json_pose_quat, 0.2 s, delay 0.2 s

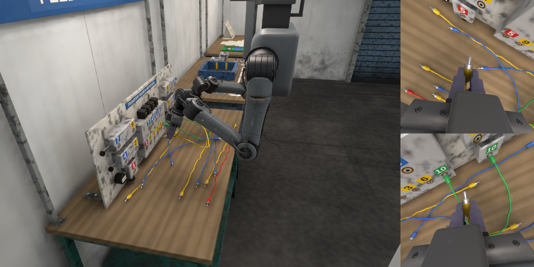R 461 -155 203, 50 -16 -85, -30 -95 0, 14. L 435 210 237, 36 12 -93, 31 -95 -1, 14. Base. Camera 37 1250 871, 20 -85 -49, -97 -22 -2
{"right": {"position": [0.461, -0.155, 0.203], "rotation": [0.041, 0.951, -0.147, 0.270], "gripper": 0.014}, "left": {"position": [0.435, 0.210, 0.237], "rotation": [0.033, -0.969, -0.154, -0.190], "gripper": 0.014}, "base": [0.000, 0.000, 0.000]}

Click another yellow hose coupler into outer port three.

{"right": {"position": [0.472, -0.193, 0.202], "rotation": [0.012, 0.960, -0.049, 0.277], "gripper": 0.000}, "left": {"position": [0.445, 0.110, 0.235], "rotation": [0.012, -0.980, -0.051, -0.191], "gripper": 0.000}}
